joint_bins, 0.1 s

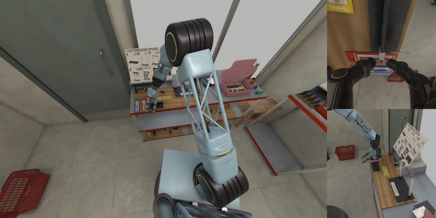R joints -31 42 -2 102 39 38 161, 606 431 74, -13 35 -93, -96 -29 2, 21, tips 0 -24 176, 30 125 157, 0 21 178, -30 120 162. Torso joints 542. Base. Camera 11 214 843, 57 8 -82, 14 -99 0

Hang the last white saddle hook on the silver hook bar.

128 130 128 128 129 127 127 35 128 128 128 128 128 128 128 128 128 128 129 127 128 128 128 128
